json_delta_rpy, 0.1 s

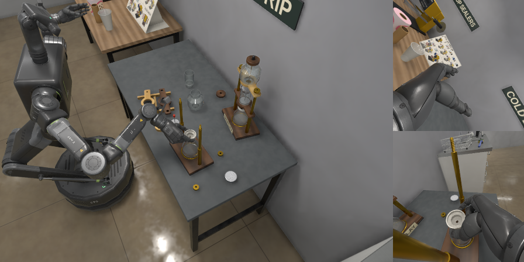R 632 -363 157, 69 15 -71, 22 -98 0, 34, tips 15 13 124, 15 78 125, 6 45 62, -10 42 56, -22 42 51. L 199 491 368, 95 -30 12, -31 -95 7, 96, tips 15 12 123, 21 -106 124, 4 -106 125, -13 -107 122, -28 -104 102. Base. Camera 496 -1075 1138, 14 59 -79, 97 -23 0

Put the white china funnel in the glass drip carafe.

{"right": {"position": {"x": 1.0, "y": -0.2, "z": -3.0}, "grip": 0.20}}
